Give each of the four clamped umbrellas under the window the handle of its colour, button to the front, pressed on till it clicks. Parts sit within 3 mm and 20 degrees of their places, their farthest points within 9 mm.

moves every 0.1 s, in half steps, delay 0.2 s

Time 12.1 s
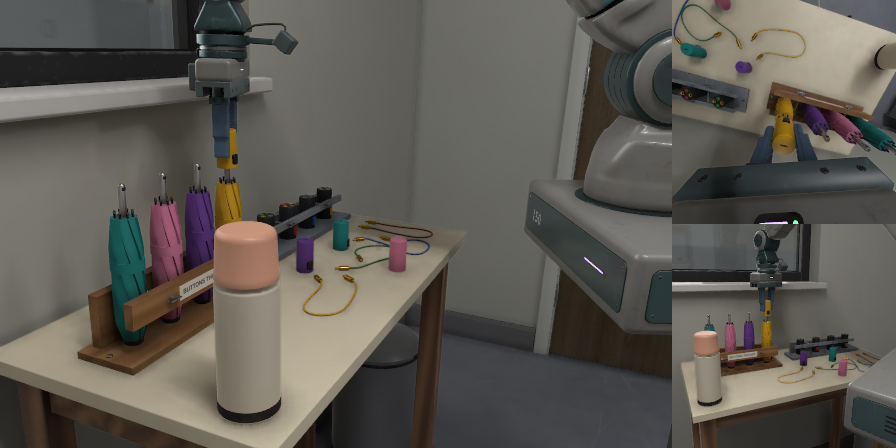C517 R461537459500600500493500400027e538434451

hold
hold
R502502499
R509498499502504499500
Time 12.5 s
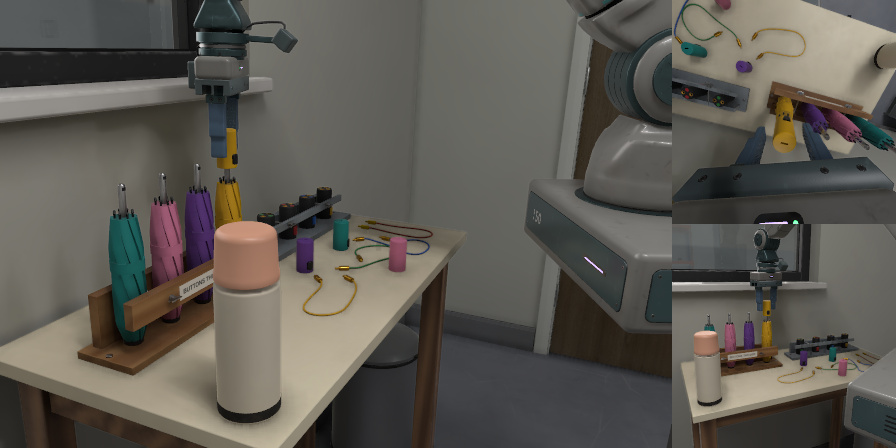C517 R460536459500600500493500400052e538434451

R522494500500510500500
R546496508500522500500
R577506521500536500500
R587532536500544500500
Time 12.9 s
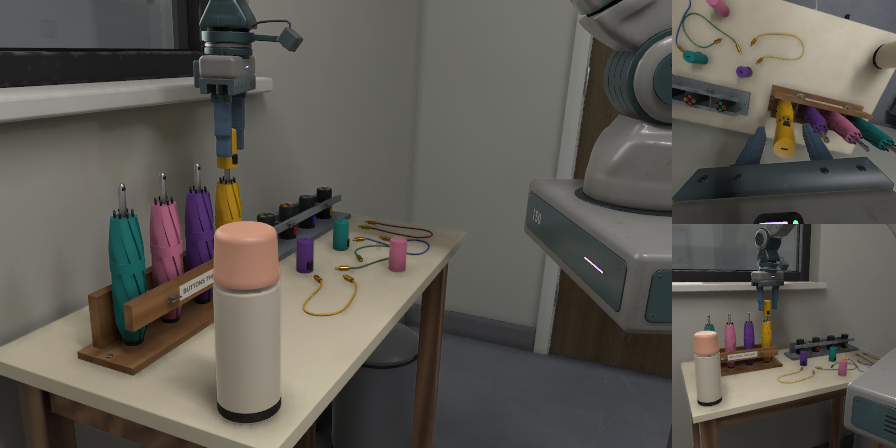C517 R466536460500600500484500401052e541431450

R580566555500550500500
R561592565500552500500
R544602569500554500500
R531598564500550500500
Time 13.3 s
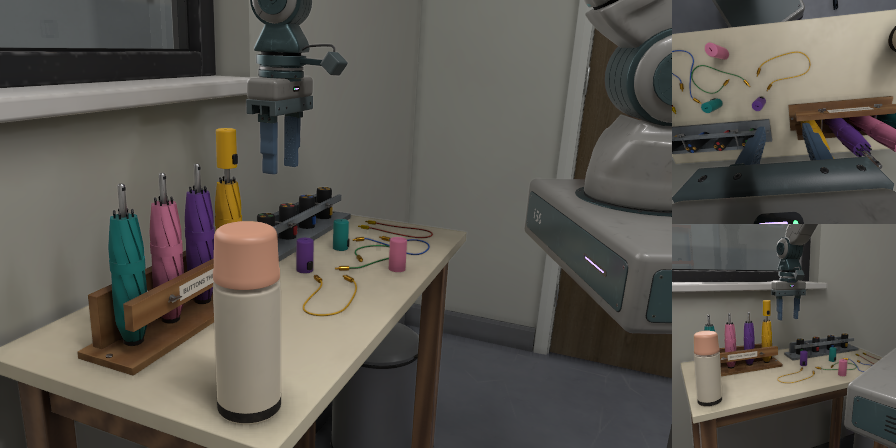C517 R482549471500600500449500414052e544429453

R520588552500544500500
R512566533500532500500
R506536516500518500500
R501514504500508500500
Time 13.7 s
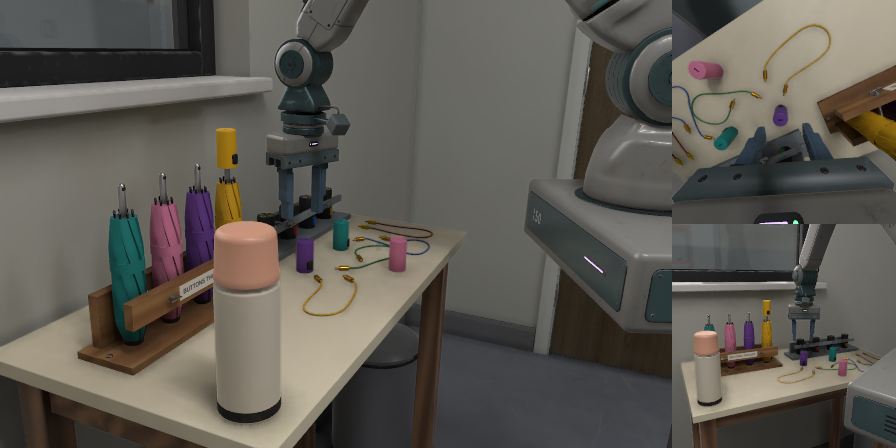C517 R487569482500600500423500436052e535438459

hold
R500502500
hold
R500500500
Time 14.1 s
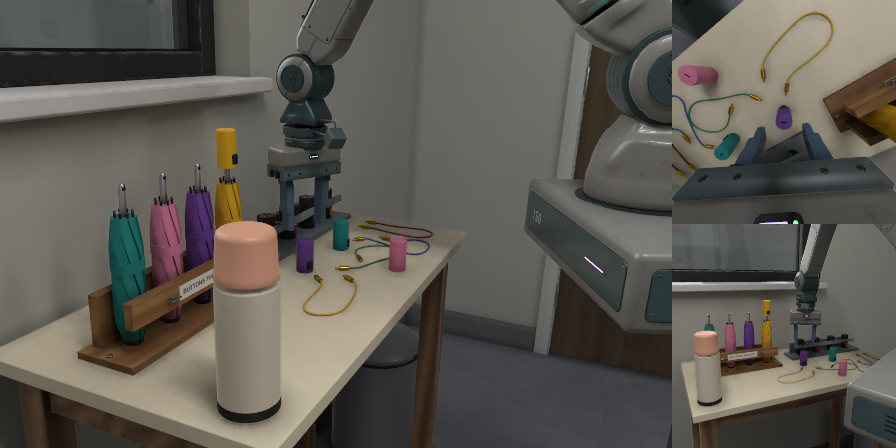C517 R488570483500600500422500438052e534439459

R500506500
R501518497500498500500
R501532497500496500500
R502544499500496500500
R502548499
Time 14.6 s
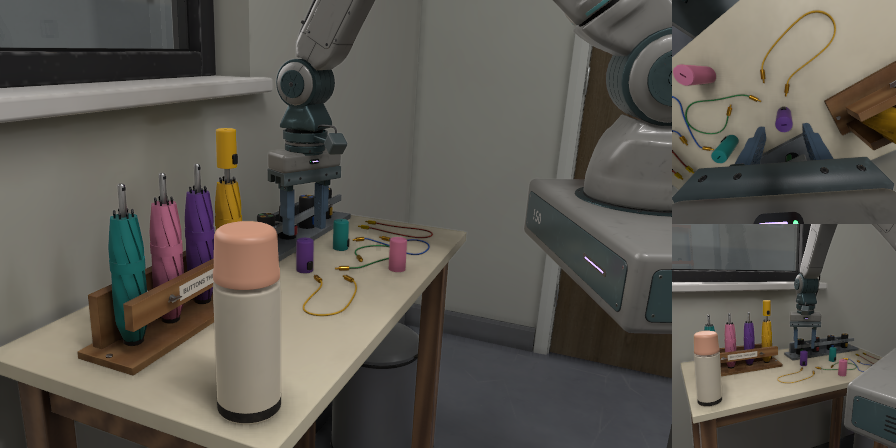C517 R488575482501600500423501436052e532441460

R501544497
R499532498
R500520500
R500508500501498502500
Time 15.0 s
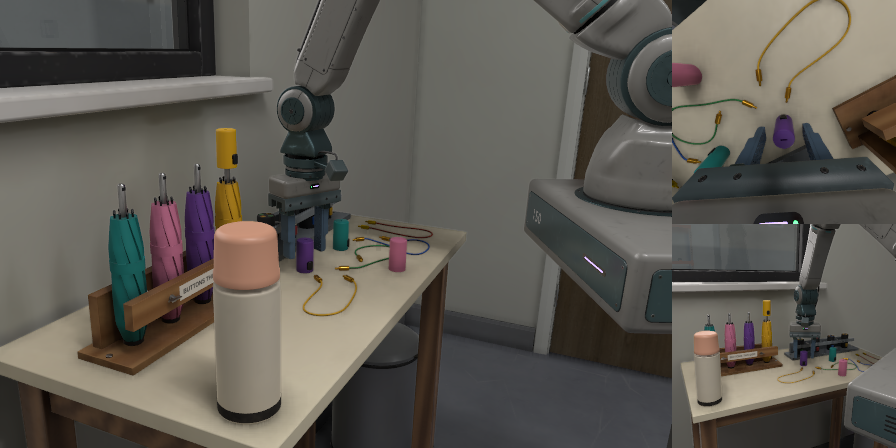C517 R488583482501600500423501436052e527447462

R500502500
hold
hold
R500500500500500500460
R500500500500500500460
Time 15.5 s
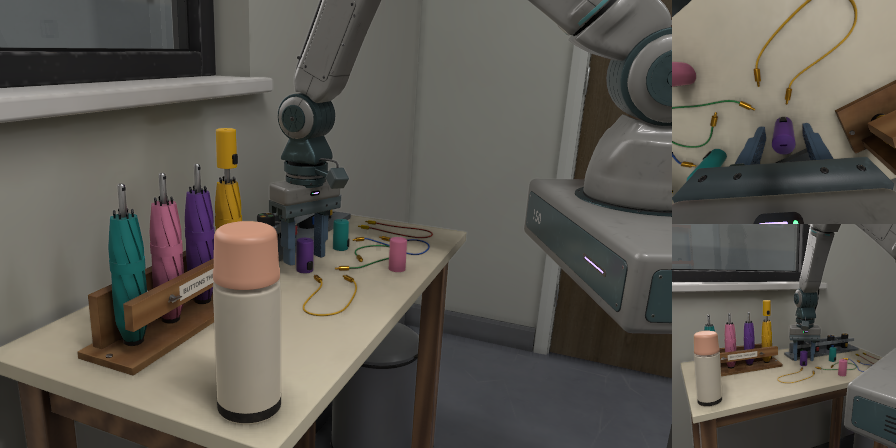C517 R488584482500600501424500435052e527448462

R500500500500500500466
hold
R500494500
R500480500
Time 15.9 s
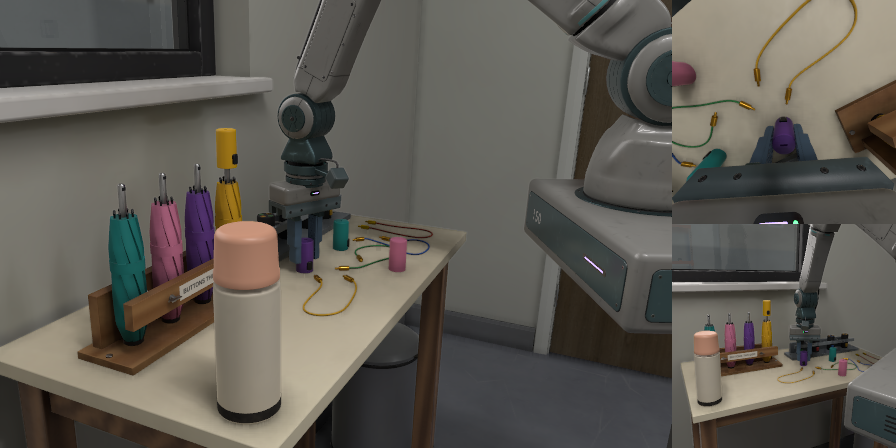C517 R488584482500600501424500435027e527448462

R500456500
R499428498500496500500
R498404494499492498500
R493390490499488498500
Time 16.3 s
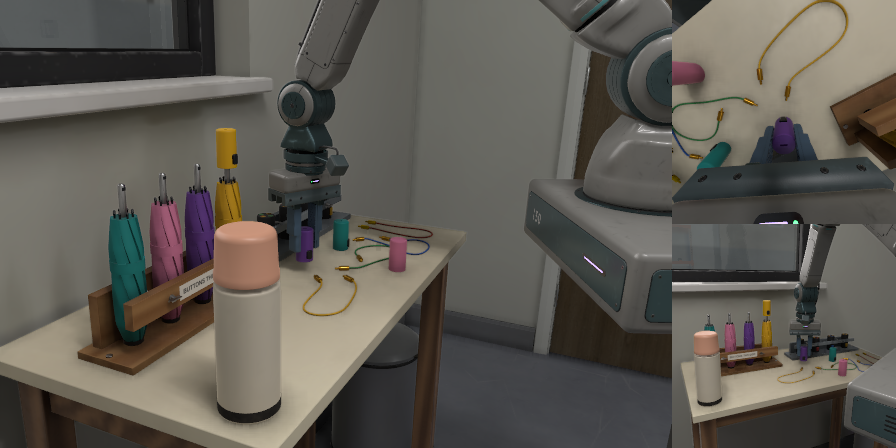C517 R487575482500600501425500434027e532442460

R489384488500486500500
R484384484500484500500
R480388477500484500500
R474390472500484500500
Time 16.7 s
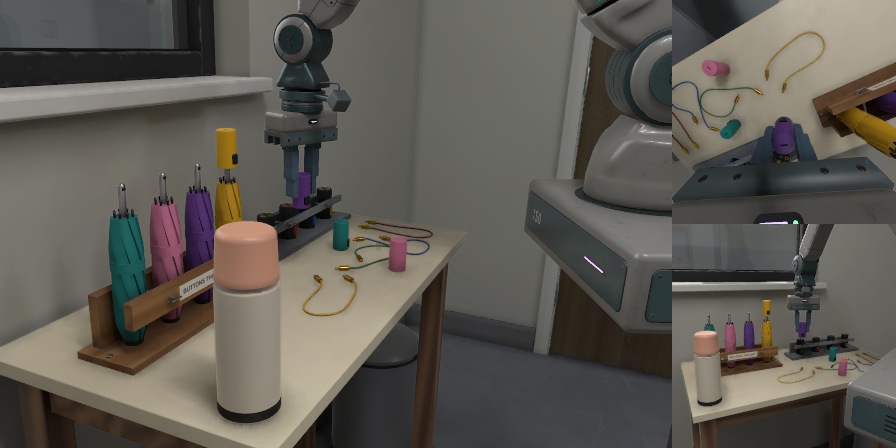C517 R485546478500600500433500426027e544429455

R466394463499484498500
R458402456499484498500
R446414445500486500500
R439430435500486500500
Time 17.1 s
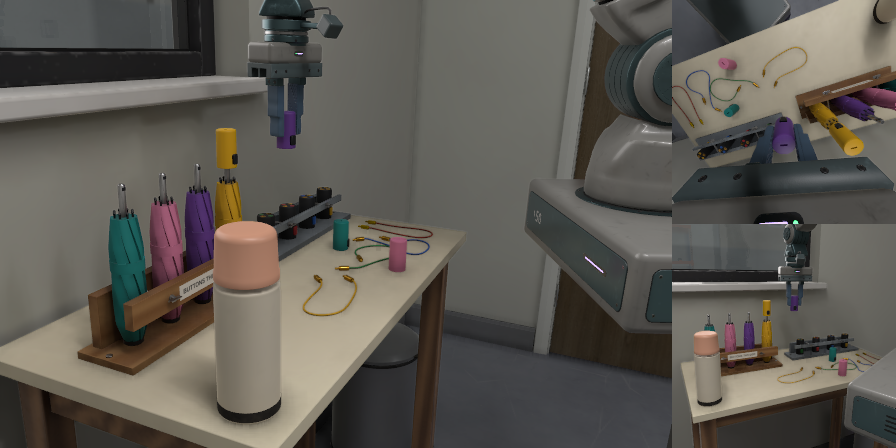C517 R478526471500600500442500419027e552423450

R430454424500484500500
R424484419500484500500
R427506424500486500500
R439520437500486500500
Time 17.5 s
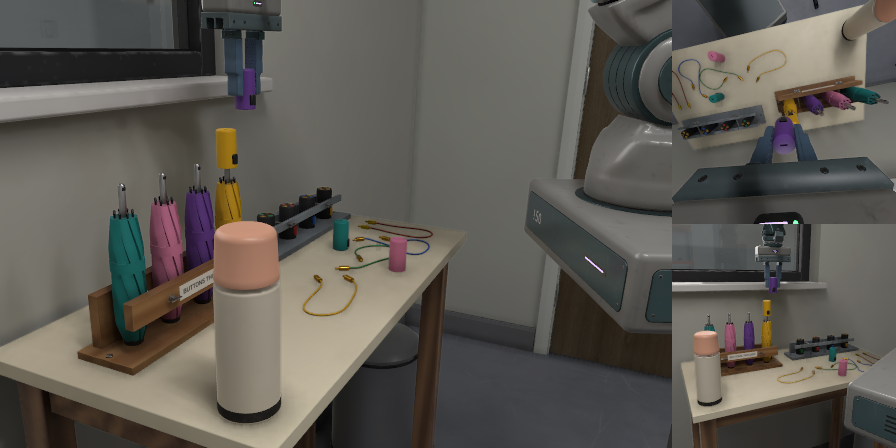C517 R463516455500600500451500413027e546427445

R458522456501490502500
R477516477499494503500
R491506489
hold
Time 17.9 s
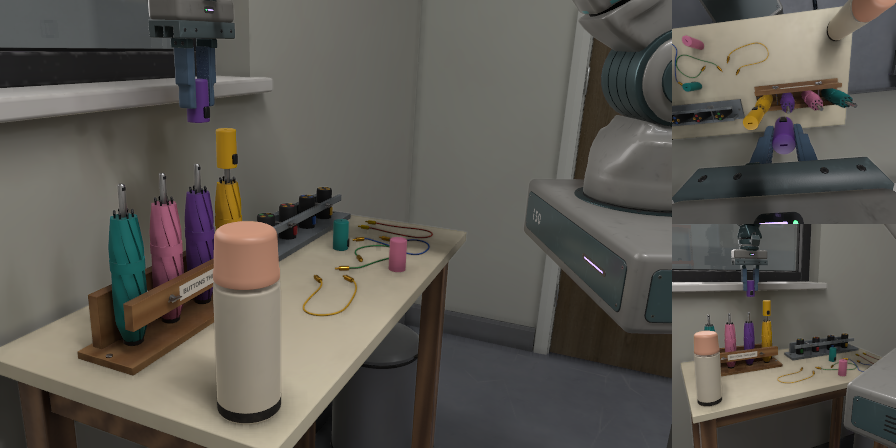C517 R454520444500600500459500409027e538433442

hold
hold
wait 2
R502510499
R502522499
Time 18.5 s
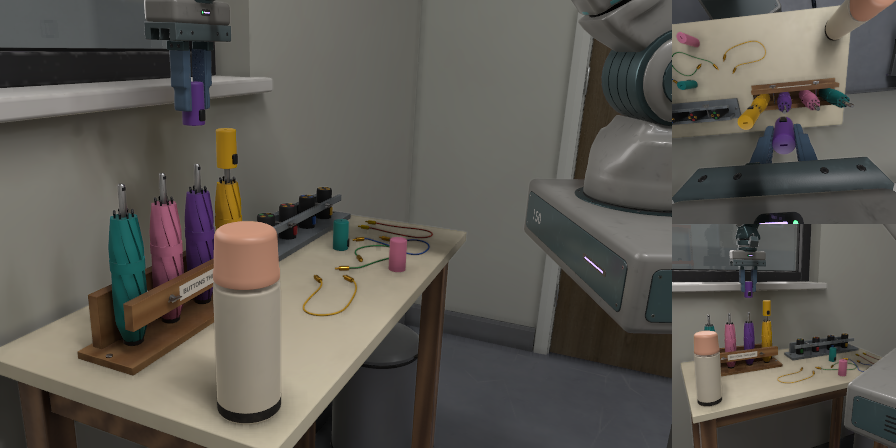C517 R453520444500600500458500409027e538434442

R502534499
R502540499
R502538499
R500530500
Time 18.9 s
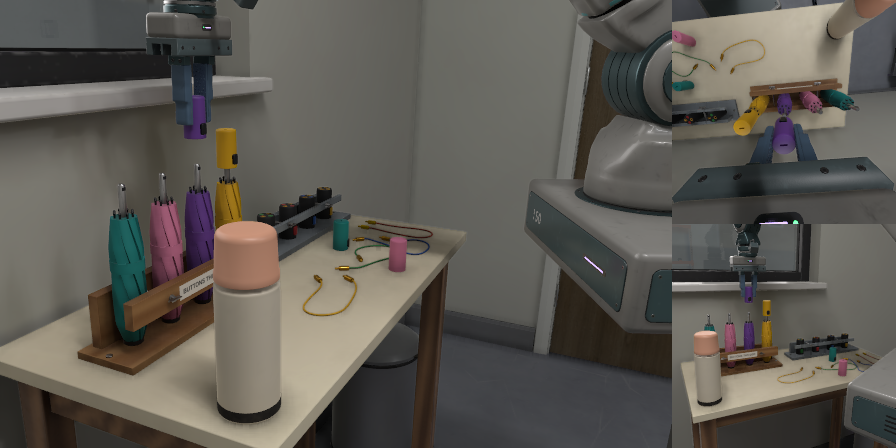C517 R454527444500600500458500409027e536435442

R500524500
R500522500
R500520500
R501518502
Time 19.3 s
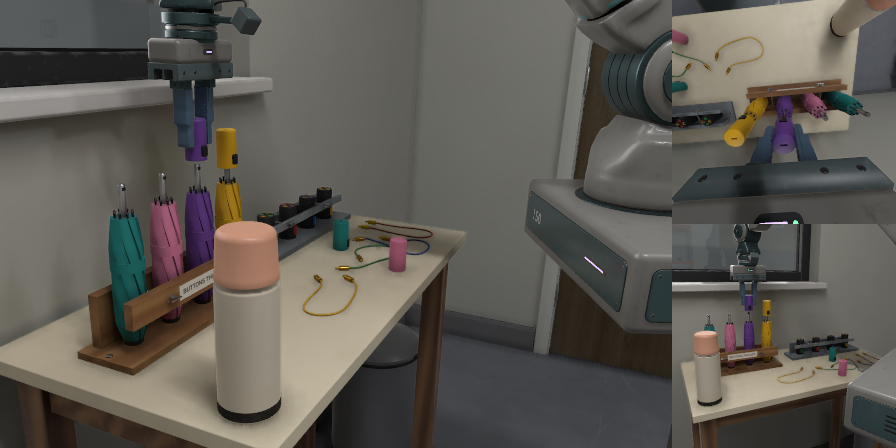C517 R454532444500600500458500409027e535437442

R501516502
R501512502
R501510502
R500508500
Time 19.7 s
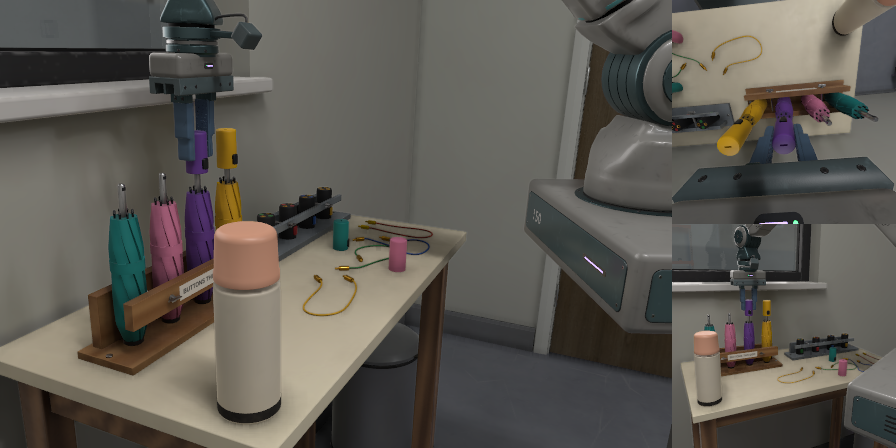C517 R454536444500600500458500409027e534438442

hold
hold
R501516502
R501524502
R501532502
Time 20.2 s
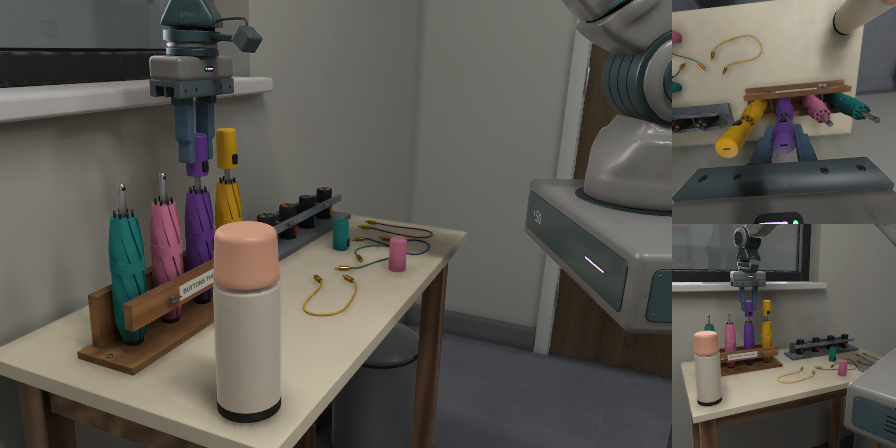C517 R454536444499600500458500409027e533438442

R501536502501500497500
R501538502
hold
hold
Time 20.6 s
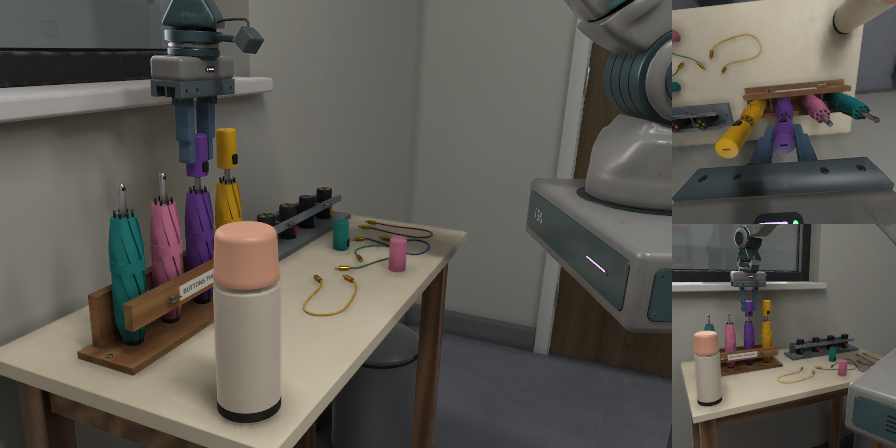C517 R454536444499600500458499409027e533438441

R501516502
R501500502
R501496502
hold
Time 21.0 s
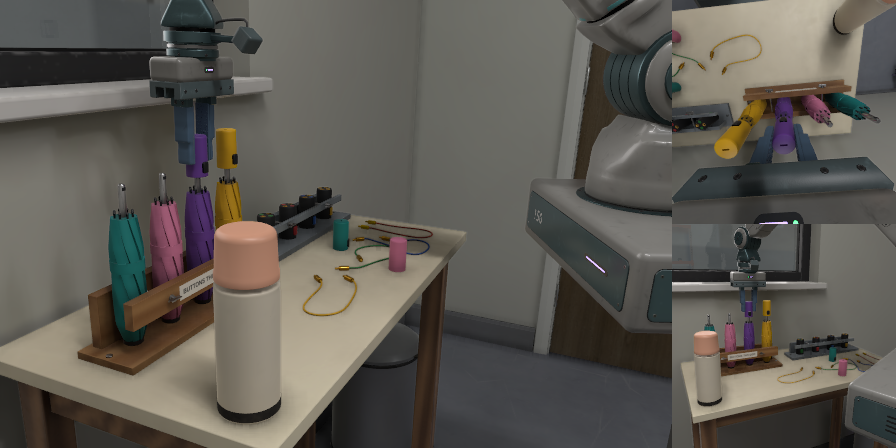C517 R454537444499600500458500409027e534438441

hold
R501496502501500497525
hold
hold
R500500500500500500500
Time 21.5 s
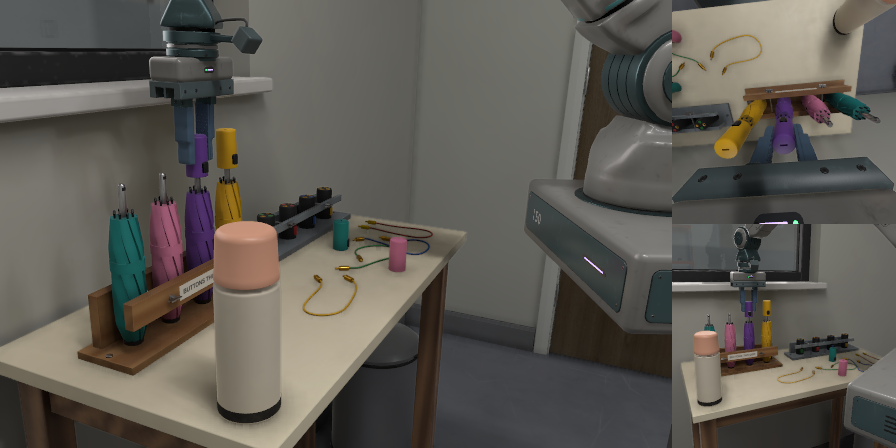C517 R454536444500600500458500409045e534438441

R506498498500494500500
R520492494500486500500
R547490498500470500500
R578492505500450500500
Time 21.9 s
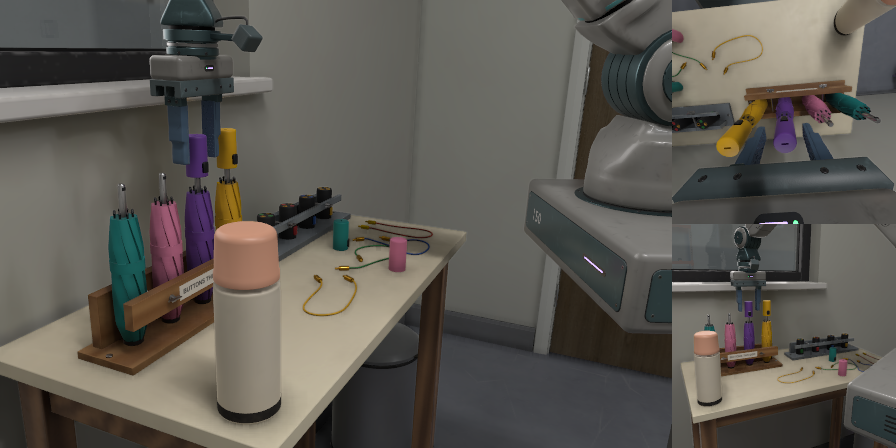C517 R456535443500600500463500407052e535436442

R603498520502438499500
R613510540502430499500
R613524554501426497500
R609532566501426497500
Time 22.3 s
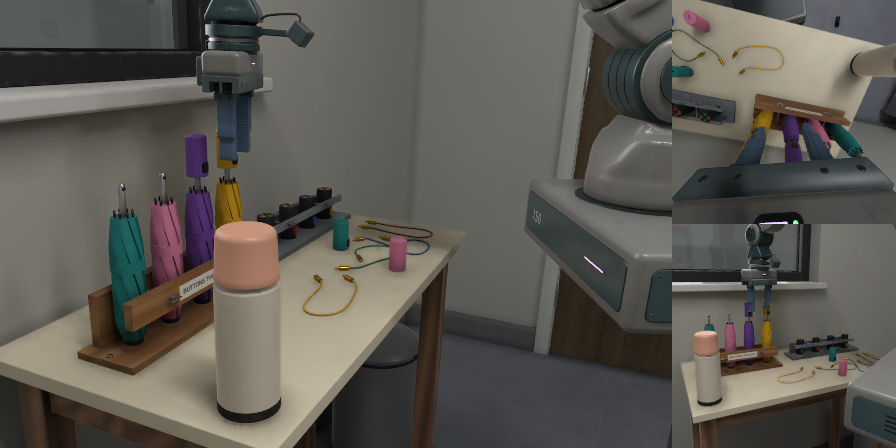C517 R476535448499600501507501400052e549425447

R604538570501426497500
R601544572499424498500
R597550573500424500500
R593554575502426499500
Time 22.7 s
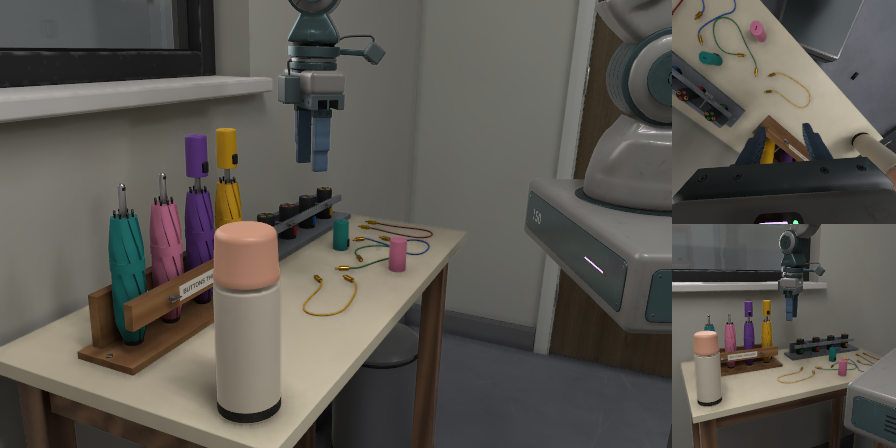C517 R499543463500600500559500419052e560420456

R588560574502426499500
R581570574501426497500
R568572563501430497500
R550570546502438499500
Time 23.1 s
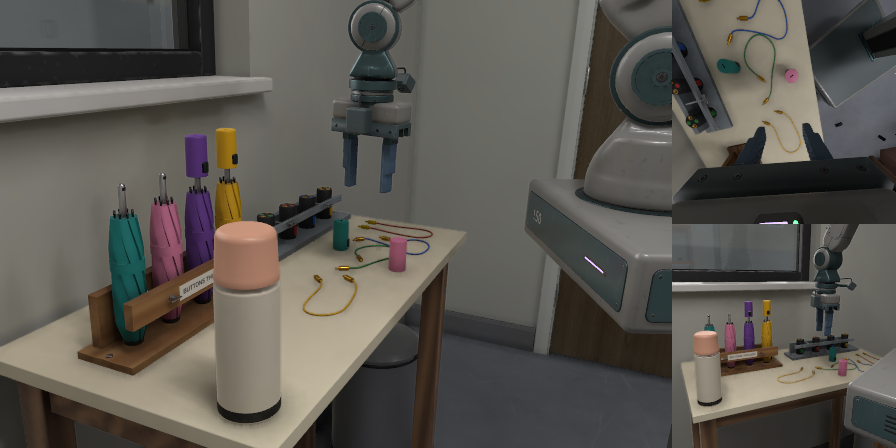C517 R516555478500600500590500457052e562422469

R531556528500452500500
R512534511500472500500
R502514503500488500500
R500504500
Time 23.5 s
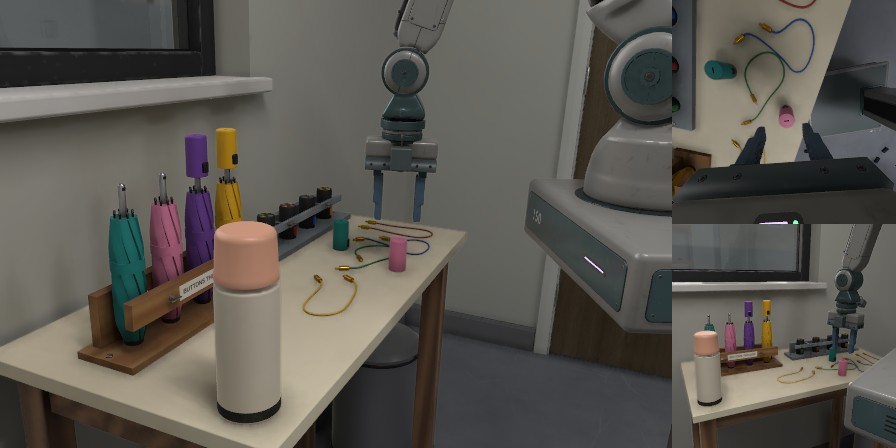C517 R526569487500600499600500498052e558428480

hold
hold
hold
R499512498
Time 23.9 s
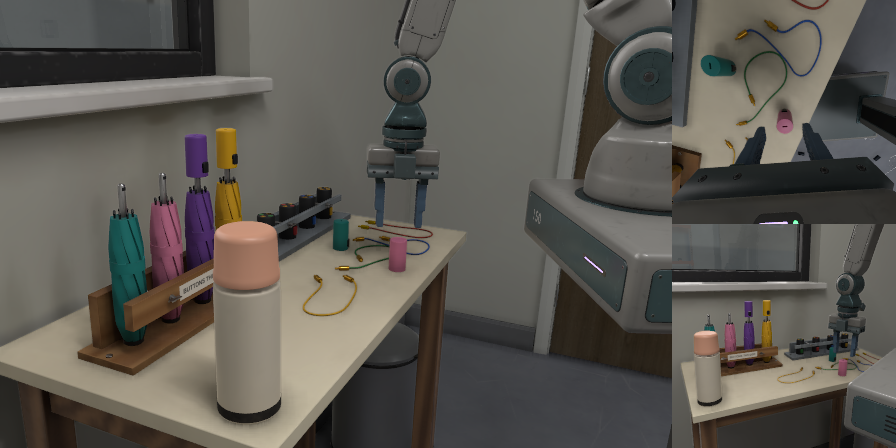C517 R526570487500600499600500500052e557428480

R501526497
R501538497
R501544497
R501546497
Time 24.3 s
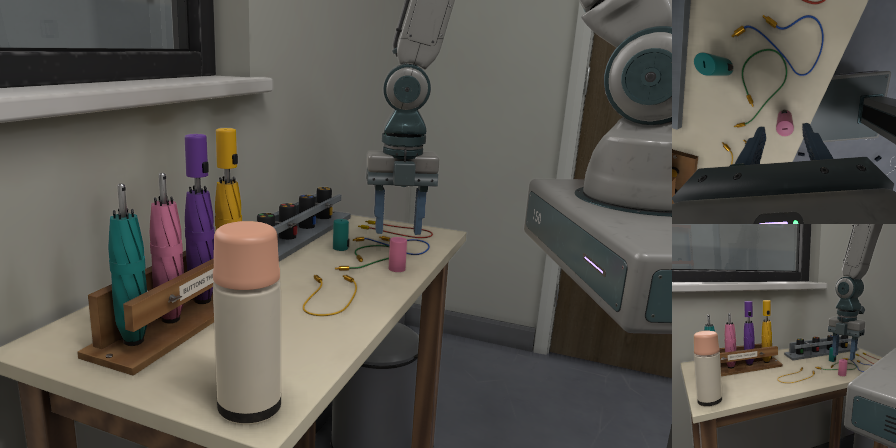C517 R526575486500600500600500500052e553431481

R500540500
R500526500
R500514500
hold
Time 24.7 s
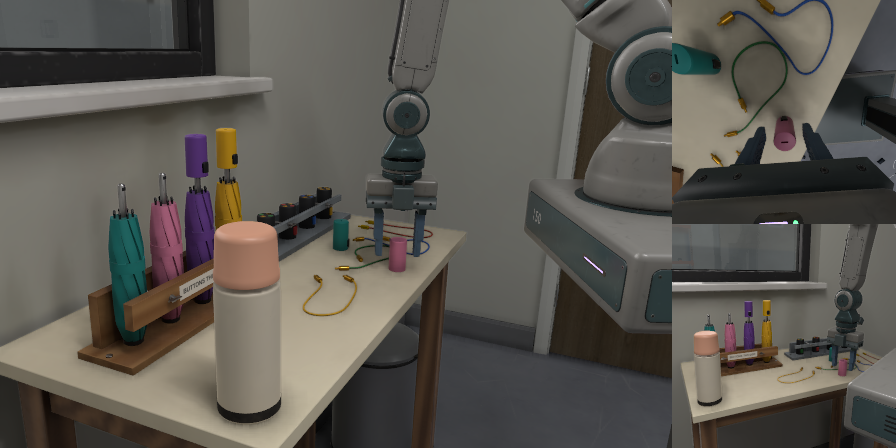C517 R526583486500600500600500500052e545438481

hold
hold
R500500500501500502460
R500500500500500500460
R500500500500500500469
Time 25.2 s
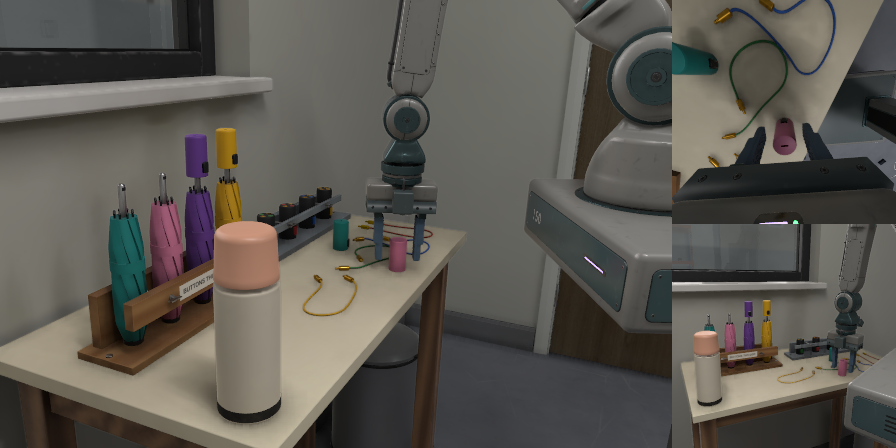C517 R526584486500600500600500500030e544438481

hold
R499492498
R499480498
R495456496500504500500
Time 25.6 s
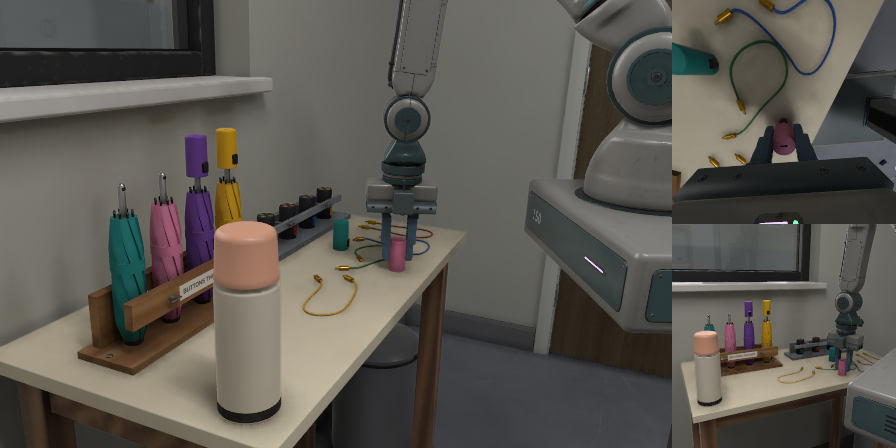C517 R526584486500600500600500500027e545438481

R487428492500512500500
R476408482500524500500
R465398473500538500500
R452398465500550500500
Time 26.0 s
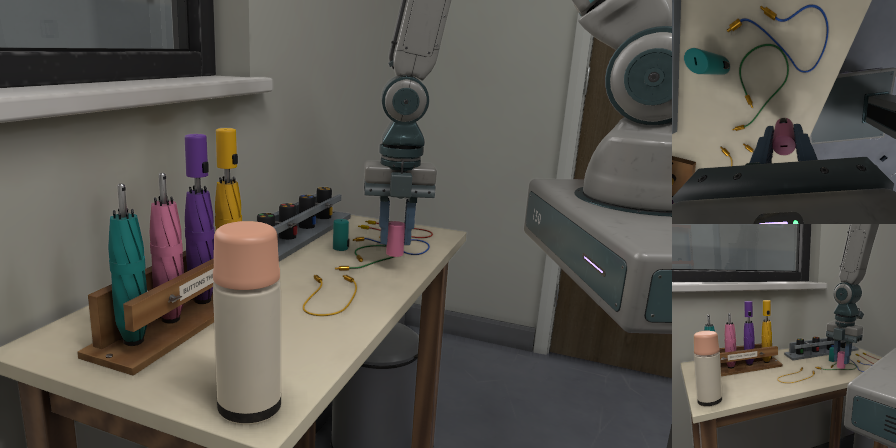C517 R523569484500600500600500490027e556428477

R442402460499556498500
R437408456499556498500
R432414452498556501500
R427420448499558503500
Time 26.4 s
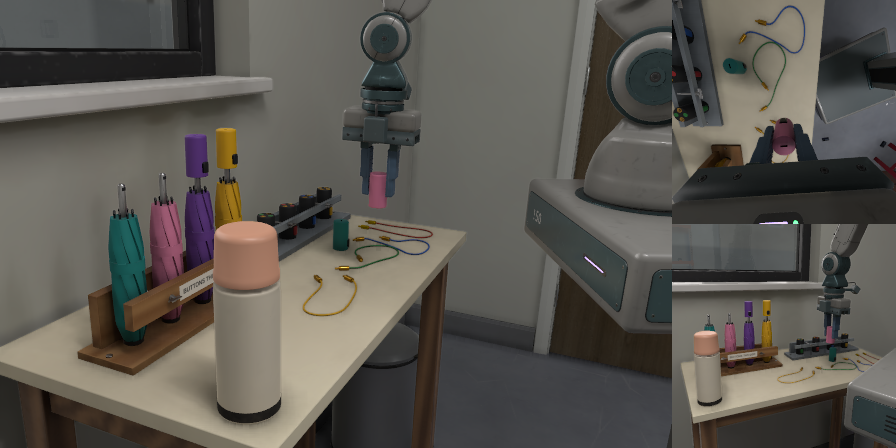C517 R513549477500600500590500456027e565419464

R422426444500558500500
R418432442500556500500
R415438441498556501500
R414444440498558501500
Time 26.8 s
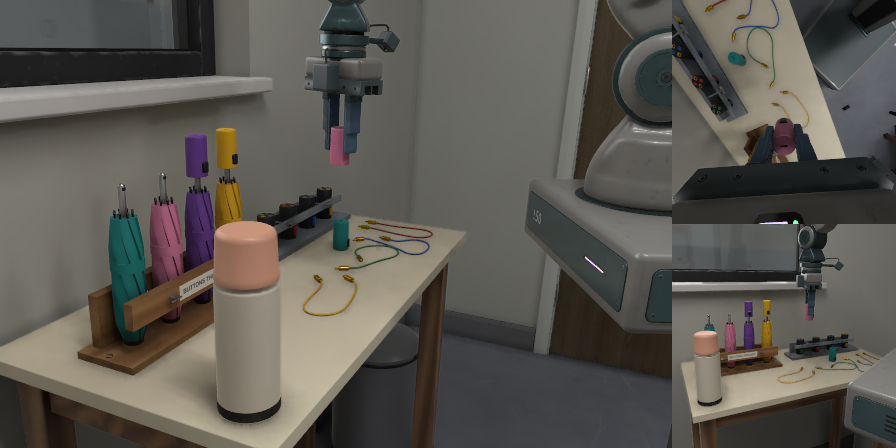C517 R497532465501600501563500423027e564418455

R410450437498558501500
R406458435499558503500
R405468434501558502500
R403482430500556500500
